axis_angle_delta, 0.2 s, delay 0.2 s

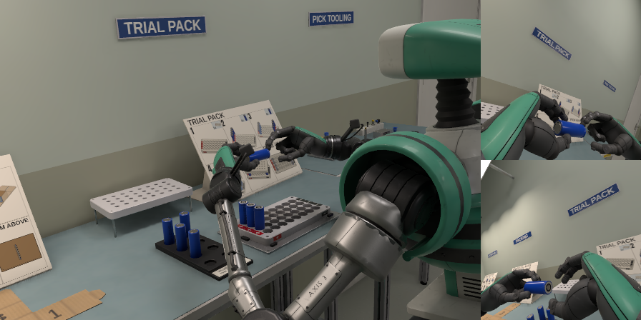R 507 0 220, 20 94 -28, 82 -1 57, 34, tips 15 22 124, 24 72 125, 6 71 125, -10 40 66, -21 39 60. L 511 91 223, 13 -96 -23, -88 0 -48, 19, tips 15 -30 124, 24 -64 125, 6 -64 125, -10 -42 56, -22 -41 51. Base. Camera -276 846 529, 71 -65 -27, -69 -72 -6

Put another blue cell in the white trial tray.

right position: 0.1 0.4 -0.1; rotation: 0.98 0.22 0.01 0.5; gripper: 3.4; thumb: 0.0 0.0 0.0; index: 0.0 -0.1 0.0; middle: 0.0 -0.1 0.0; ring: 0.0 0.0 0.0; little: 0.0 0.0 0.0
left position: 0.0 0.0 0.0; rotation: -0.02 0.18 -0.98 0.1; gripper: 0.4; thumb: 0.2 -1.6 -0.5; index: -0.2 1.0 -0.3; middle: 0.0 0.8 -0.3; ring: 0.0 0.0 0.0; little: 0.0 0.0 0.0
base: 0.0 0.0 0.0
